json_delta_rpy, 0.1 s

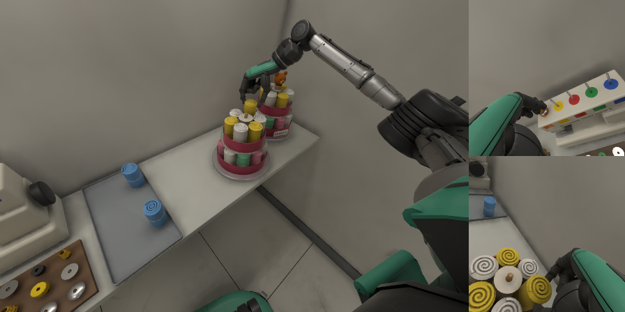R 597 -319 220, -9 10 -99, 69 72 1, 20, tips 15 22 124, 15 72 125, 6 43 69, -10 41 62, -22 40 56. L 352 418 340, 1 0 -100, -86 -51 -1, 96, tips 15 12 123, 21 -106 124, 4 -106 125, -13 -107 122, -28 -104 102. Base. Head -24 39. Camera 134 -35 513, 62 -32 -72, -40 -91 5

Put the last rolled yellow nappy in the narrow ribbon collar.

{"right": {"position": {"x": -0.1, "y": 0.0, "z": -8.0}, "rotation": {"roll": -0.5, "pitch": -0.4, "yaw": 0.0}, "grip": 0.06}}
